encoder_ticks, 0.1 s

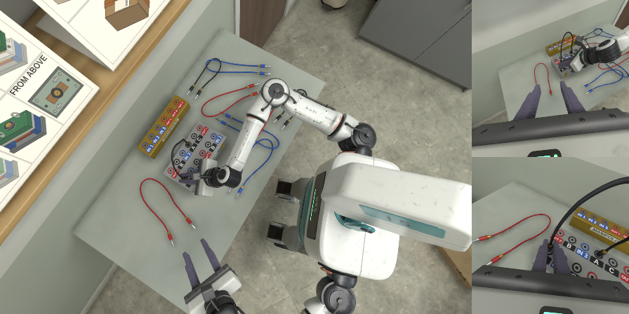R joints 100 16 -103 97 -128 69 85, 607 -1 107, 71 8 -69, 12 -99 0, 13. L joints 83 61 -36 116 -84 91 16, 463 210 319, 55 -46 -70, -64 -77 0, 50. Torso joints 325. Base. Camera 372 87 1085, 6 -22 -97, -97 -23 0
3191,2231,876,3149,594,2838,3017,13,2992,2741,1639,3365,1097,3082,2228,50,325,0,0,2048

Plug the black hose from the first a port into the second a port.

3157,2221,860,3116,615,2820,2995,0,2994,2735,1636,3357,1094,3084,2225,50,324,0,0,2048
